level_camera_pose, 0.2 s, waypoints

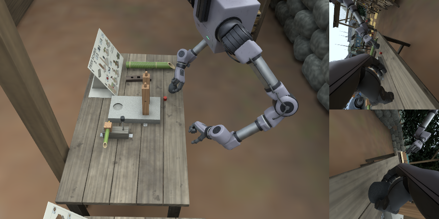R 119 1252 1250, -54 82 -19, 34 0 -94, 49, tips 15 13 125, 23 77 125, 5 77 126, -11 41 59, -27 38 54. L 208 1180 807, -57 82 -3, 6 0 -100, 55, tips 15 -12 124, 24 -81 125, 5 -82 126, -11 -41 66, -27 -38 59. Base. Camera 1327, 4 76 64, 100 -5 0
R530813563446582481534500406049t500500500i500500500m500500500r500500500l500500500 L552795452443582497506500400055t500500500i500500500m500500500r500500500l500500500 B500500500

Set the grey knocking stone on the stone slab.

R519807566446582480534500406034t504547484i498475494m500475492r500501497l500501498 L552795452443582497506500400054
